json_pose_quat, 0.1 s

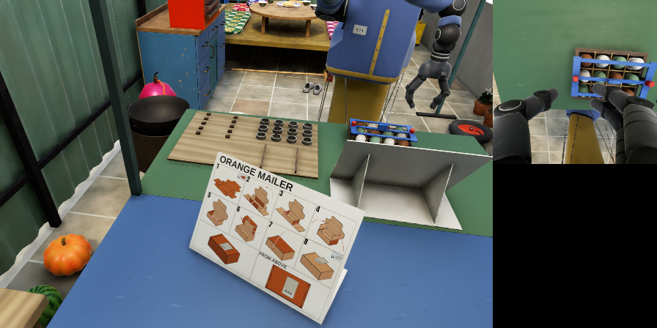R 551 297 1041, 0 1 -100, 24 -97 -1, 59, tips 0 -41 177, 15 41 178, -15 40 178. Base. Camera 1977 146 1604, -75 -32 -59, -42 91 3
{"arm": {"position": [0.551, 0.297, 1.041], "rotation": [0.004, -0.993, -0.119, -0.002], "gripper": 0.059, "thumb": [0.000, -0.041, 0.177], "index": [0.015, 0.041, 0.178], "middle": [-0.015, 0.040, 0.178]}, "base": [0.000, 0.000, 0.000]}

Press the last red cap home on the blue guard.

{"done": true}
